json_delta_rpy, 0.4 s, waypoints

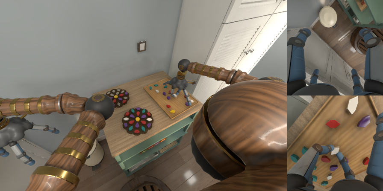R 523 -629 29, 0 0 -100, -5 100 0, 18, tips 0 -18 180, 145 0 158, 0 19 180, -145 0 158. L 604 328 120, 0 0 -100, 0 -100 0, 195, tips 0 110 179, 110 0 179, 0 -110 179, -110 0 179. Base. Head -32 46. Camera 104 -47 709, 59 -37 -72, -53 -85 0

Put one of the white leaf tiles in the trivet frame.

{"right": {"position": {"x": 4.6, "y": 8.0, "z": 24.8}, "rotation": {"roll": 0.1, "pitch": 0.0, "yaw": 1.3}, "grip": 0.01, "thumb": {"thumb_x": 0.0, "thumb_y": 1.6, "thumb_z": -1.5}, "index": {"index_x": -4.6, "index_y": 0.0, "index_z": 4.1}, "middle": {"middle_x": 0.0, "middle_y": -2.7, "middle_z": -1.9}, "ring": {"ring_x": 4.4, "ring_y": 0.0, "ring_z": 4.0}}, "left": {"position": {"x": 0.0, "y": -0.2, "z": 0.1}}}
